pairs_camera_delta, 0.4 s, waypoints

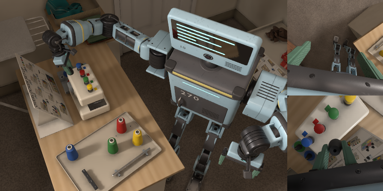R -383 -134 1541, 20 62 76, -7 78 -62, 30. L 342 266 1092, -2 61 79, -90 -36 25, 110. Base. Camera 1430, 1 -61 -79

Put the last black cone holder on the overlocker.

R: position x=-16 y=-87 z=+100 rotation rx=-0.1 ry=+13.7 rz=+17.7 grip=-6 | L: position x=+0 y=+1 z=+1 rotation rx=+0.1 ry=+0.1 rz=+0.0 | base forward=+0 left=+0 turn_left=+0.0
